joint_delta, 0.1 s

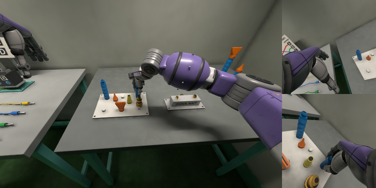R joints 106 42 -71 98 51 -74 49, 621 -146 52, 0 0 -100, 99 10 0, 18, tips 15 30 124, 24 65 125, 6 62 125, -10 40 64. L joints 124 43 -56 100 66 -101 47, 577 184 262, 0 0 -100, -100 0 0, 96, tips 15 12 123, 21 -106 124, 4 -106 125, -13 -107 122. Torso joints 327. Camera 194 -26 397, 73 -23 -64, -30 -95 0

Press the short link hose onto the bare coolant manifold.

R500500500500500500500485t502523492i498488496m500489494r500500497
